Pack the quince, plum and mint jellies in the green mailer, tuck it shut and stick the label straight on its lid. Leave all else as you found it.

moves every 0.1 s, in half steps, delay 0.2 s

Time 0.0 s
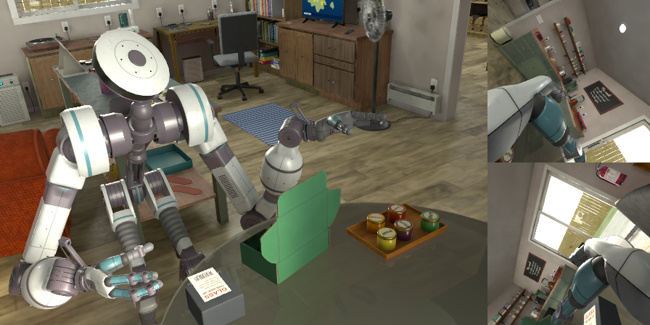C526 R430672465595483528527493404119t521486652i530630654m506630655e303744546 L583636568553485416415500447119t521513652i530370654m506370654e496751628

hold
R500498500 L500498500e496498491
R500490500e497488498 L500490500e485494470
R500480500e493476496 L499480502e477484453
R499470502e493466496 L499470502e473474449
R499462502e494460499 L499462502e473464451
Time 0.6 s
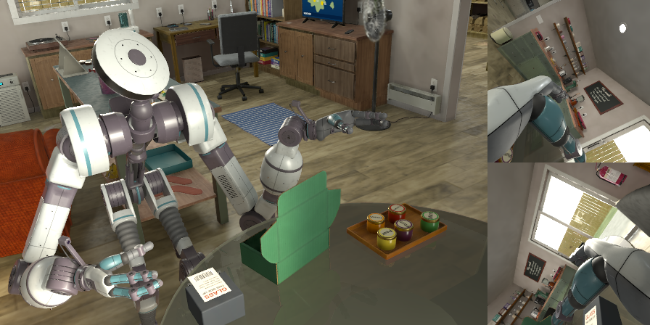C526 R430670465594483528527493404119t521486652i530630654m506630655e302742546 L583634568552485416415499447119t521513652i530370654m506370654e494750623

R500454500e495452497 L499454502e476456451
R500446500e495448492 L500446500e482448449
R500442500e495448490 L500442500e486446450
R500446500498500499500e495450492 L501446498e487448460
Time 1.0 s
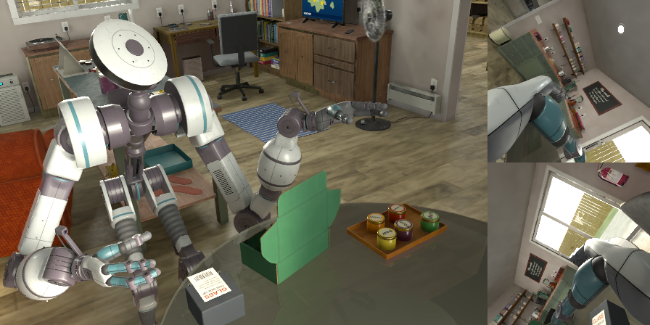C526 R430661465594483528527493404119t521486652i530630654m506630655e301733545 L583625569552485416415500447119t521513652i530370654m506370654e490741613

R500452500e498452496 L500452500e484450469
R500452500e498452499 L500454500498500499500e484450472
R500454500e499454497 L500456500e484452476
R500454500e498454496 L500454500e488452477
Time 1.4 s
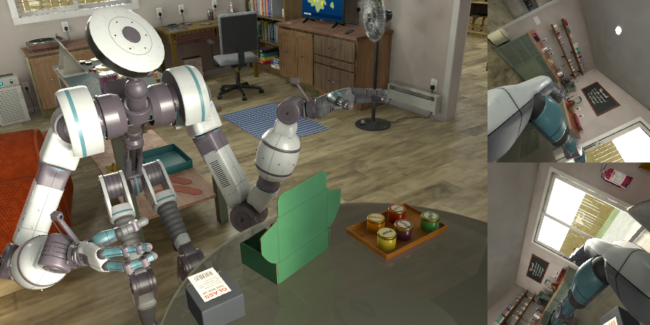C526 R430650465594483528527492404119t521486652i530630654m506630655e301723544 L583614569552484416415500447119t521513652i530370654m506370654e487730606

R500458500e498456499 L500456500e487452478
R500454500e499454497 L499452502e489448475
R500456500e498454499 L499456502e487450478
R500454500e498454499 L500456500e486450480
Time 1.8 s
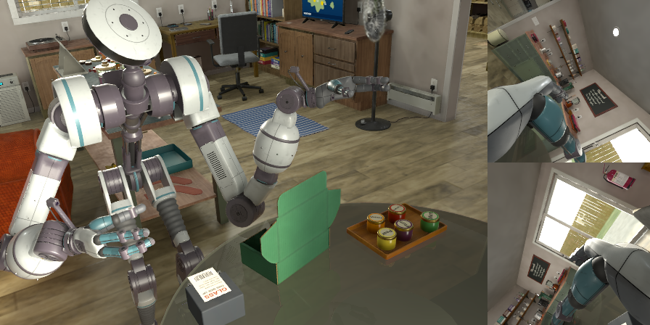C526 R430643465594483528527492404119t521486652i530630654m506630655e300716543 L583606569552484416415500447119t521513652i530370654m506370654e485723602

R500456500e500454500 L500458500e484450484
R500452500e500452500 L500454500e485446482
R500450500e498450499 L500452500e486444480
R500452500e500450500 L500452500e484444481
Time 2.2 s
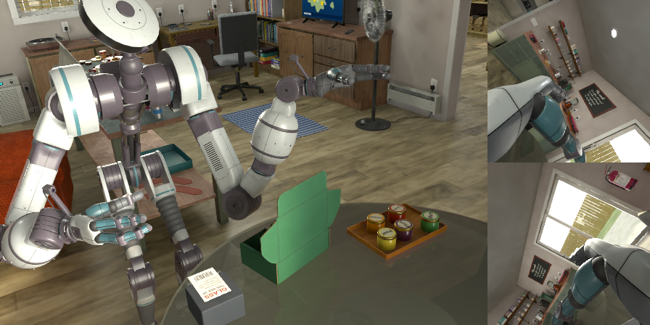C526 R430632465594483528527492404119t521486652i530630654m506630655e300704543 L582596569552484416415500447119t521513652i530370654m506370654e482710598

R500454500e499450502 L499452502e483444482
R500452500e499450502 L499452502e480442483
R500452500e499448502 L499452502e479442485
R500454500e500448504 L500454500e476442486
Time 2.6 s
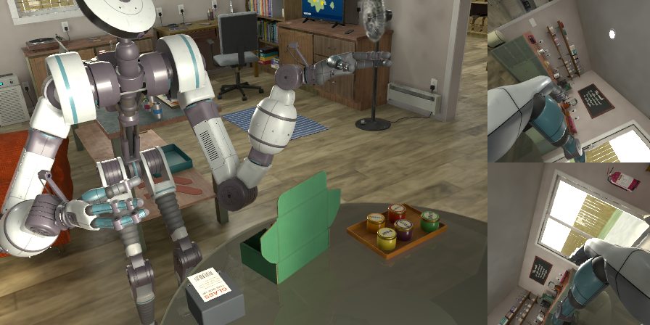C526 R430622465594482528527492404119t521486652i530630654m506630655e300694543 L582586569552484416415500447119t521513652i530370654m506370654e479699594

R499454502498500499500e499448506 L500454500e474440485
R499452502e500448504 L500454500e472438485
R500456500e500448507 L501456503e471438487
R500456500e502448508 L500456500e466436487
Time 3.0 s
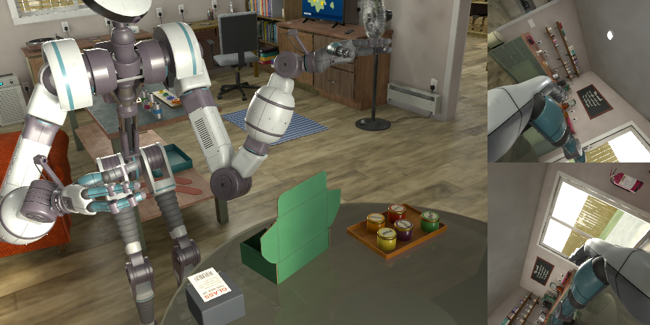C526 R430612465594482528527491404119t521486652i530630654m506630655e300684544 L582577569552484416415500447119t521513652i530370654m506370654e474686591

R500458500e501448510 L500458500e463434487
R500464500501500503500e502448513 L501462498e458434489
R500476500e503454518 L501476498e451438496
R501486498e504466516 L501484498e456450495
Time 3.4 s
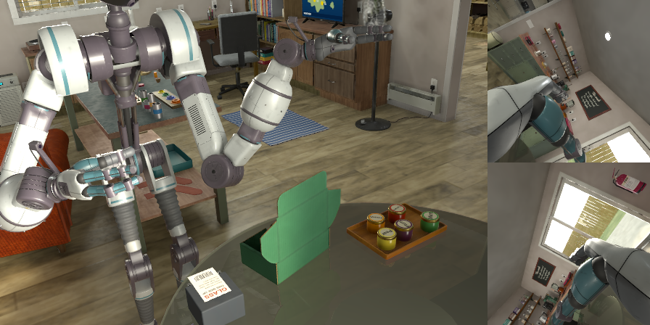C526 R430605465594482528527491404119t521486652i530630654m506630655e301676545 L582569569552483416415500447119t521513652i530370654m506370654e469676589

R501500498502500501500e502482513 L502498497501498503500e470468491
R501510498503500502500e499496506 L503508495e484488488
R501504498e498500499 L502504497502500501500e496496491
Le504496493
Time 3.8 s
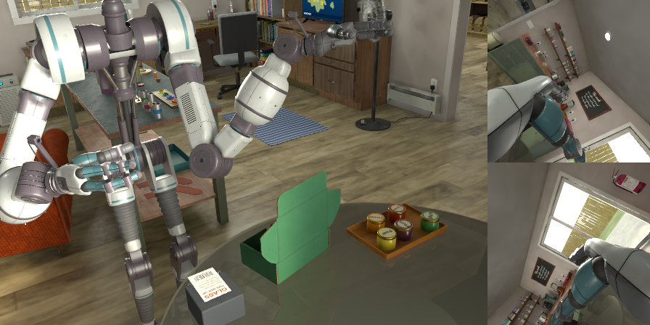C526 R430604465594483528527493404119t521486652i530630654m506630655e301669549 L583568568553485416415499447119t521513652i530370654m506370654e460667588

hold
hold
L509526501507500504500t500499500i500501500m500501500e518526544
R500496500 L523558497514500508500t500496501i500504501m500504500e536550592
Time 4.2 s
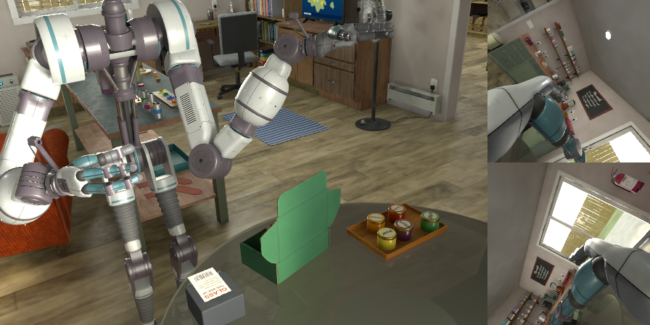C526 R430604465594483528527493404119t521486652i530630654m506630655e301669549 L583568568552485416415500447119t521513652i530370654m506370654e460666587

L536590498521502512500t500493501i500507501m500508500e550568635
L539596500521502512500t500491501i500509501m500510500e558562652
L539602500522502513500t500490500i500510500m500511500e561552667
L539604498524502514500t500489500i500510500m500511500e563538671
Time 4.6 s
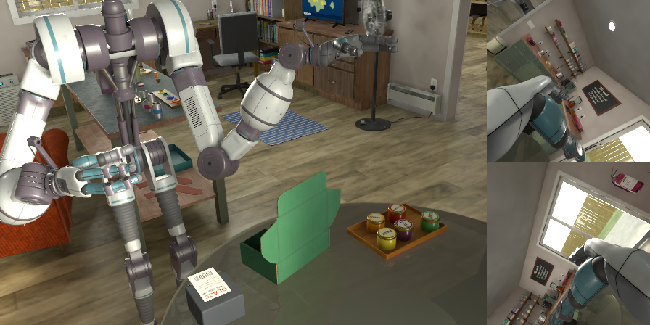C526 R430604465594483528527493404119t521486652i530630654m506630655e301669549 L588581568553497415415500447112t522508653i530377655m506376654e465674602

L537602497522504513500t500489500i500510500m500511500e564520662
L538606495524502514500t500489500i500510500m500511500e542510621
L540608496524502514500t500494500i500510500m500505500e521506573
L538602495522502513500t500496500i500503500m500505500e510500541
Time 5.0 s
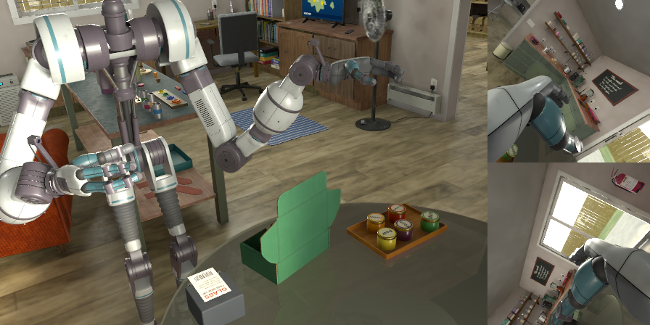C526 R430604465595483528527493404119t521486652i530630654m506630655e301669549 L596606567551518416415500448081t522493653i530391655m506391654e479683640

L538610495524502514500t500496500i500503500m500504500
L540604496522502513500t500498500m500501500
L542604497522502513500t500488500i500509500m500503500e513496524
L540608496524502514500t500498500i500501500m500501500e516496524
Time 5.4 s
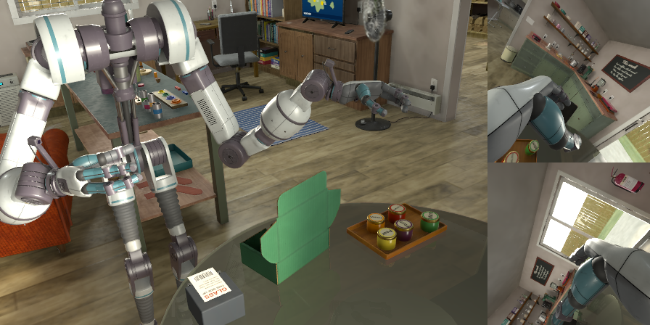C526 R430603465594483528527493404119t521486652i530630654m506630655e301669549 L604628566548535419414500449071t522488653i530397655m506396654e481683647

L541606494524502514500t500492500i500504500m500504500e519494519
L539606493524500514500t500504500i500496500m500501500e520492510
L539606493524500514500e522490506
L539606493525502513500m500499500e524488503
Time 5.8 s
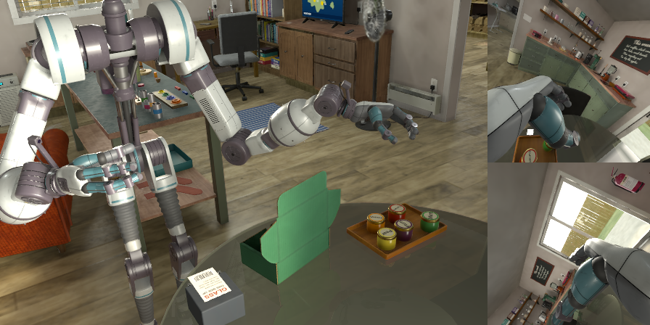C526 R430603465594483528527493404119t521486652i530630654m506630655e301669549 L611648566543550425413500450062t522482653i530401655m506399655e483682650

L541606494525502513500e529486499
L542606493526502515500e533484492
L542606493527500516500e538480483
L541602490527500516500e541476478
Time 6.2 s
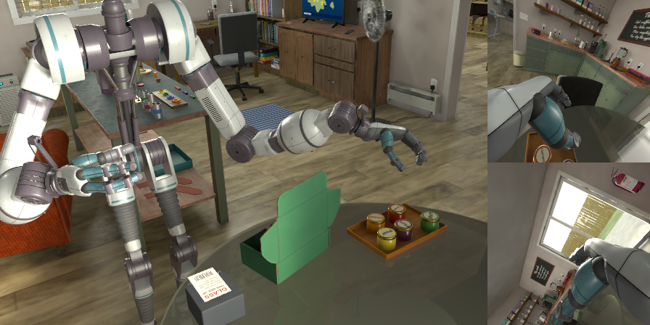C526 R430603465594483528527493404119t521486652i530630654m506630655e301669549 L620674565536568436413500451068t522486653i530398655m506398655e490679651

L535592488527500516500
L531576491527502516500
L521552492522502513500
L513530494516500508500
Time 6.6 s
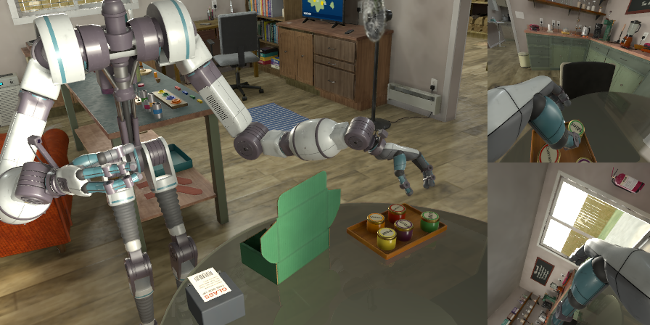C526 R430603465594483528527493404119t521486652i530630654m506630655e301669549 L627693563527582450412499452068t522486653i530398655m506398655e498674646

L505514496
hold
hold
hold
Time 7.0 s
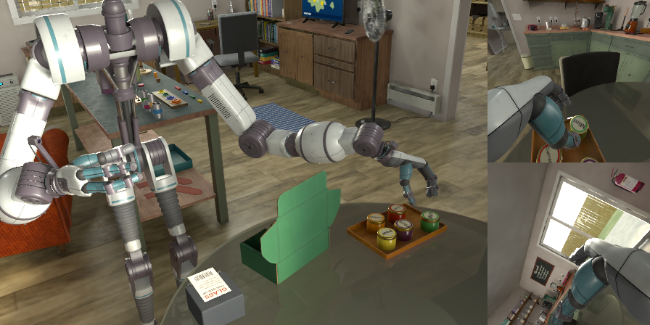C526 R430603465594483528527493404119t521486652i530630654m506630655e301669549 L629698563524587456412500452068t522486653i530398655m506398655e501672643

hold
L515520483
L529542468
L529560464
L521562473500500500500
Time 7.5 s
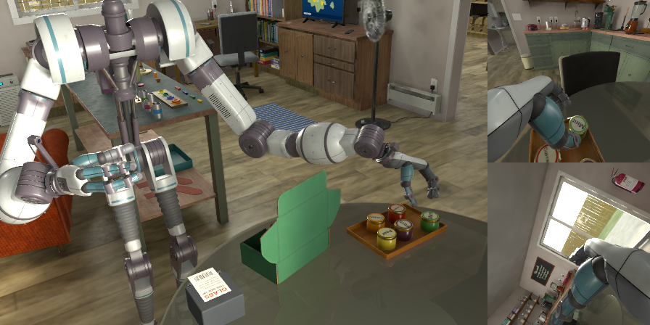C526 R430603465594483528527493404119t521486652i530630654m506630655e301669549 L631701560524587456412500452068t522486653i530398655m506398655e502670639

L509554485
L504538493500500500500
L501520498
hold
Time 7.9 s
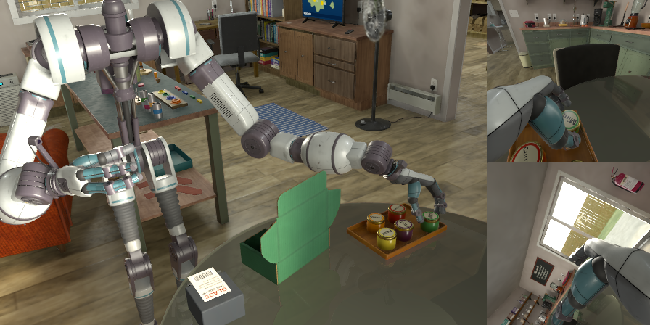C526 R430603465594483528527493404119t521486652i530630654m506630655e301669549 L634712556523587456412500452068t522486653i530398655m506398655e503669635

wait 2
Lt500496500i500503500m500504500
L500500500t500492500i500506500m500507500
Lt500489500i500509500m500510500
Lt500489500i500511500m500511500
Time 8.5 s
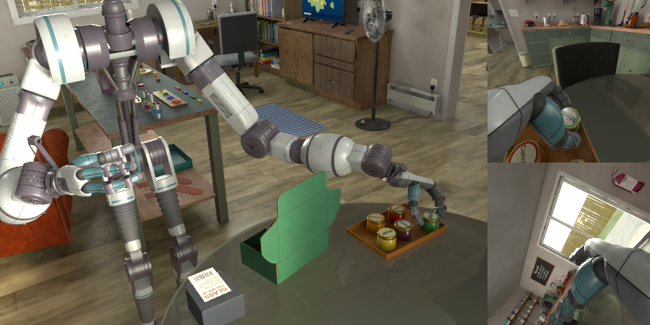C526 R430603465594483528527493404119t521486652i530630654m506630655e301669549 L634713556523587456412500452067t522485653i530398655m506399655e503669635

Lt500497500i500506500m500505500
Lt500501500i500501500m500501500
Lt500488498i500507498m500503498
Lt501475495i500514497m500507498
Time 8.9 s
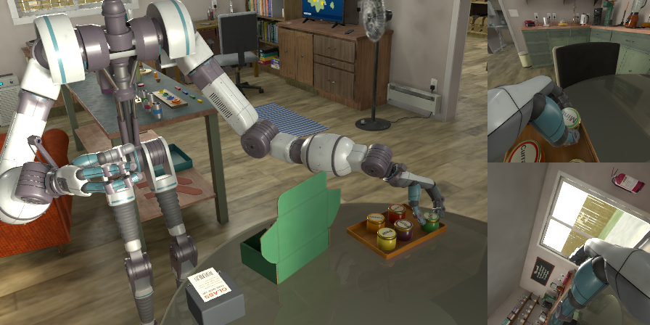C526 R430603465594483528527493404119t521486652i530630654m506630655e301669549 L634713556523587456412500452052t522480654i530407655m506407655e503669635

Lt502467492i500520495m500510497
Lm500510497
L500492500t503468492i499521495m500513497
L500480500
L493460503e501502514
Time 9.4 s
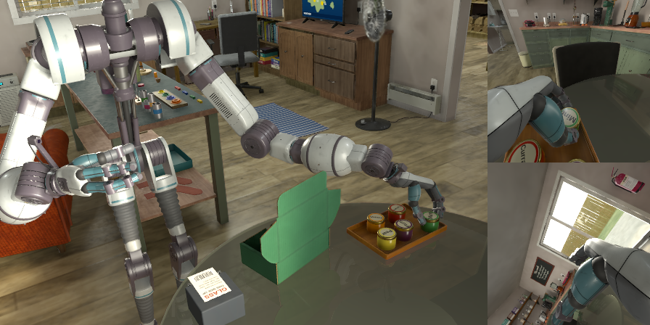C526 R430603465594483528527493404119t521486652i530630654m506630655e301669549 L634713556523587456412500452049t522477653i530408655m506407654e503669635

L479438511e496508526
L458428524
L432432531
L412446534
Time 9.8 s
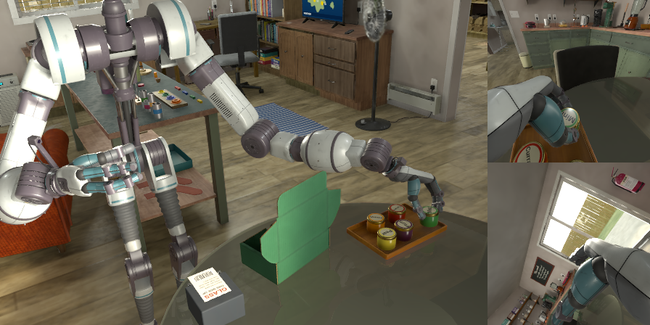C526 R430603465594483528527493404119t521486652i530630654m506630655e301669549 L632704557524587456412500452048t522477653i529409654m505408655e502671639

L401456529500502500500
L394464520
L390474513e436536536
L386480506e437532532
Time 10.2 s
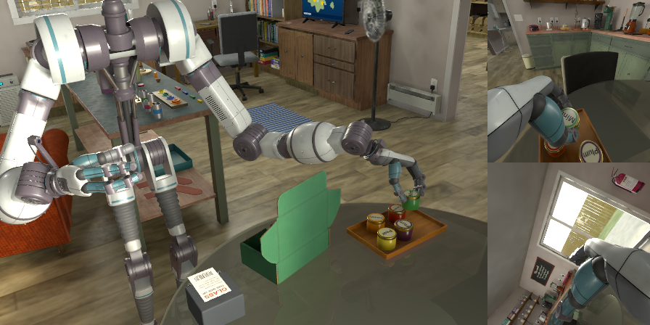C526 R430603465594483528527493404119t521486652i530630654m506630655e301669549 L614693564524586456412500453048t522477653i529409654m505408655e490679648

L387484502e435530526
L385488496e433528518
L385490494501502503500e432526515
L385494489e436520517
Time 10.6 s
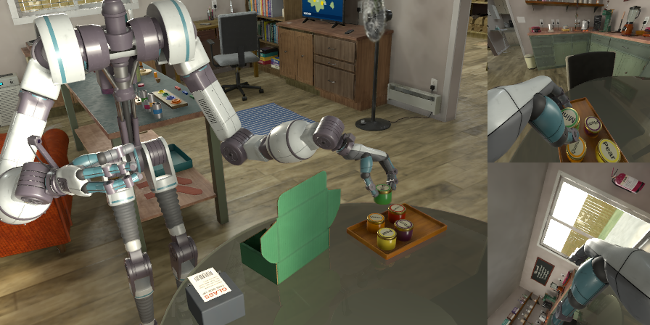C526 R430603465594483528527493404119t521486652i530630654m506630655e301669549 L592689565524586456412500453048t522477653i529409654m505408655e477685654

L385496485e461512537
L388500481t501468492e467510536
L388504477e471508532
L389502471499502502500e476506525
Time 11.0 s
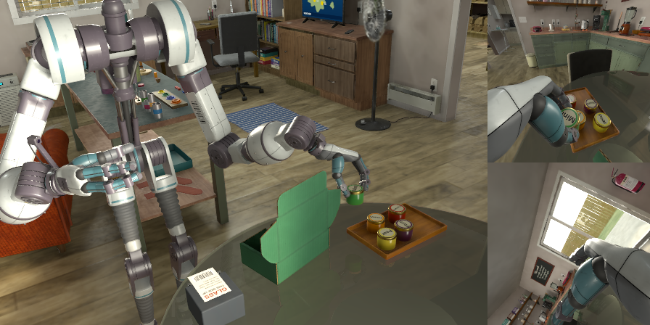C526 R430603465594483528527493404119t521486652i530630654m506630655e301669549 L569688563524587456412500453048t522477653i529409654m505408655e467688660

L389504468e474506517
L391508465e483504513
L390510457e491502504
L397510450e492502490
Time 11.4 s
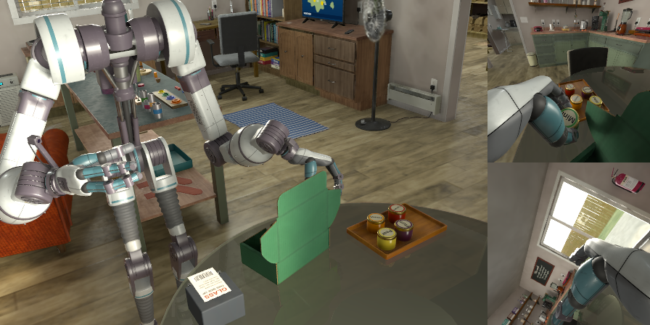C526 R430604465594483528527493404119t521486652i530630654m506630655e301669549 L547689558523587456411500454048t521477653i529409654m505408655e462689664

L399516444501502503500e503500483
L409514434e501500468
L421516429e488502453
L437516434e475506445
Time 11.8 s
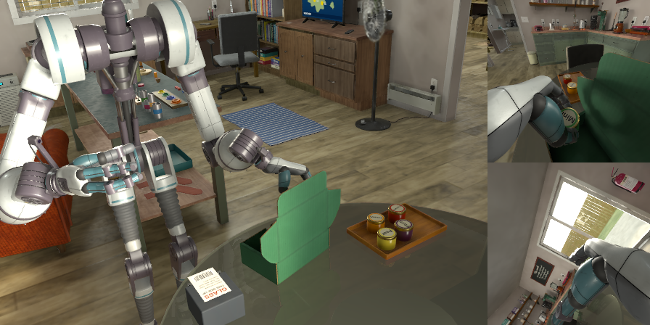C526 R430603465594483528527493404119t521486652i530630654m506630655e301669549 L527691548523586456411500454048t521477653i529409654m505408655e462689661

L454510444e479504453
L473506463
L490500482
hold
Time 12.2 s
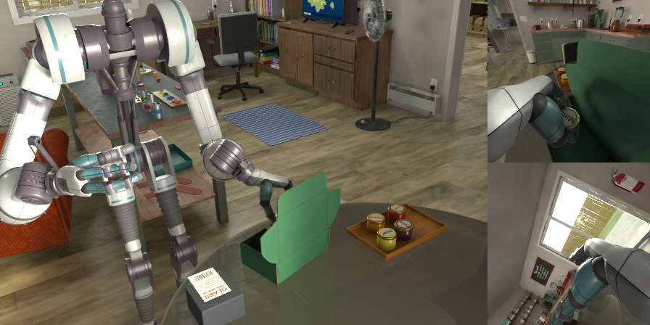C526 R430604465594483528527493404119t521486652i530630654m506630655e301669549 L515693535523587456411500454048t521477653i529409654m505408655e458690651

L499500502
hold
hold
hold
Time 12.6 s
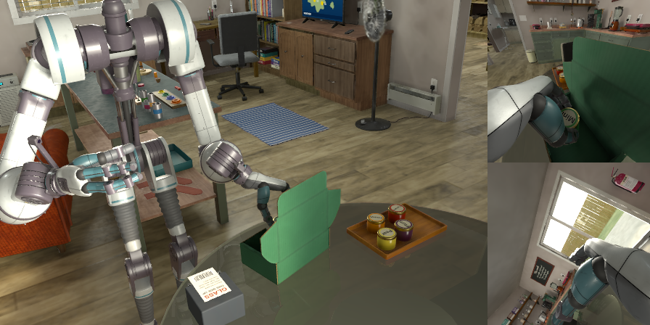C526 R430603465594483528527493404119t521486652i530630654m506630655e301669549 L514694534522587456411500454048t521477653i529409654m505408655e457690651

L501524503e511498516
L501550503500502500500e534494530
L501568505e530496535
L501568503e511500525
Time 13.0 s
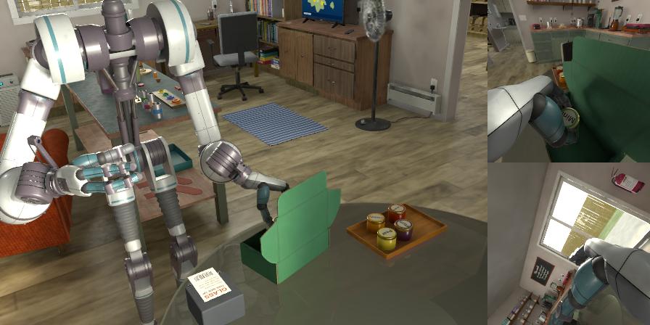C526 R430603465594483528527493404119t521486652i530630654m506630655e301669549 L514697534522587456411500454048t521477653i529409654m505408655e460690654

L499558502e495502516
L498542499e492500509
L500530500e494500506
L500524500e495500504
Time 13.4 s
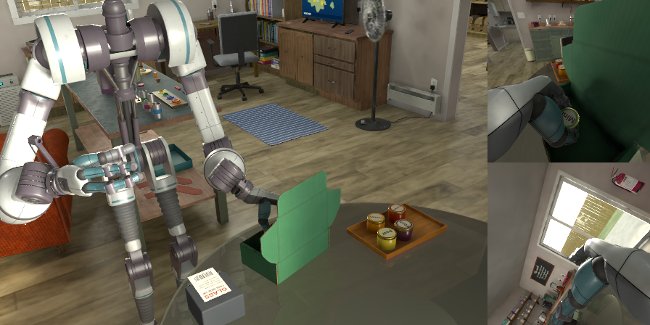C526 R430603465594483528527493404119t521486652i530630654m506630655e301669549 L514709535522587456411500455048t521477653i529409654m505408655e461690657

L499518502e498500503
hold
hold
hold
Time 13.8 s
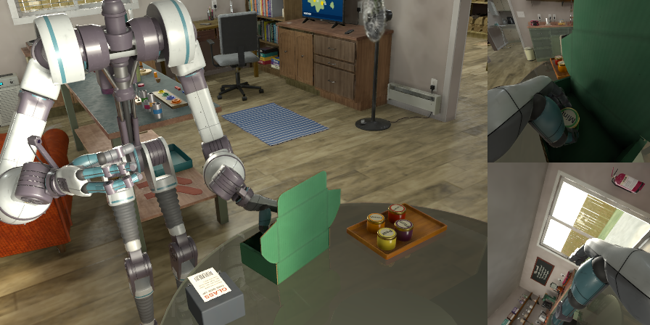C526 R430603465594483528527493404119t521486652i530630654m506630655e301669549 L514713535522587455411500455048t521477653i530409654m505408655e460690658

Lt501483497i500510498m501507498
L500500500t499500500i499500500m500501500
L500498500t500501500i500499500m500499500
L500492500
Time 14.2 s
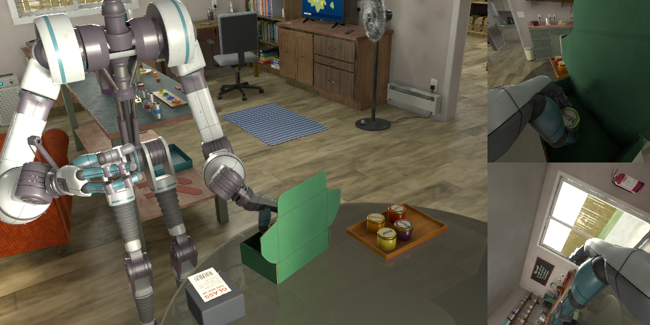C526 R430603465594483528527493404119t521486652i530630654m506630655e301669549 L514713535522587456411500455049t522477653i530409654m505407654e460690658

L500474500t500499500i500499500m500499500
L501452503t500500499i500499500m500499500
L511428513t500504500i500495500m500495500e518496497
L525418529t500507500i500492500m500492500e529494506
